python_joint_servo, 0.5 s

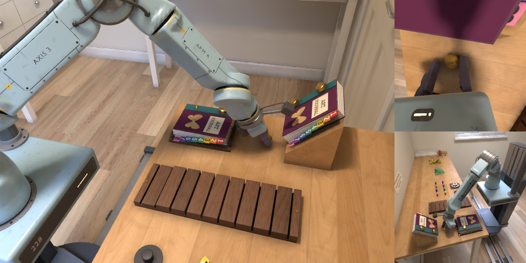R joints -49 55 -22 91 -125 -13 -26, 615 361 18, 47 18 -87, 34 -94 -1, 42. Torso joints 495. Base. Camera 653 -278 611, -26 70 -66, 95 29 -6
arm.servo_j([-0.856, 0.954, -0.389, 1.593, -2.176, -0.220, -0.448])
arm.gripper.move(0.042)
torso.move(0.495)
base.move(0.000, 0.000, 0.000)

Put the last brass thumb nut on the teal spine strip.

arm.servo_j([-0.865, 0.967, -0.395, 1.581, -2.174, -0.216, -0.441])
arm.gripper.move(0.000)
